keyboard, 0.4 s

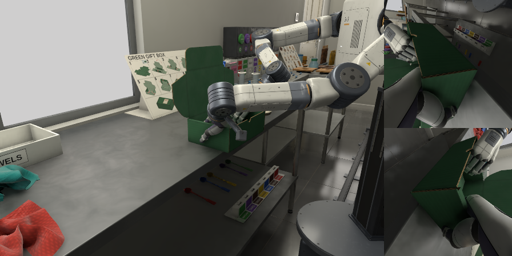R 185 322 1017, -38 84 39, -66 5 -75, 4, tips 16 44 121, 21 63 124, 5 64 125, -12 64 122, -28 63 109. L 43 326 828, -55 74 39, -66 -10 -74, 3, tips 14 -28 123, 22 -47 125, 5 -46 124, -12 -52 120, -27 -49 109. Base. Camera 348, -1 33 94, 100 2 0

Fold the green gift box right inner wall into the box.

R> a1 f3 s3 i5 q1 j6 x4 L> x3
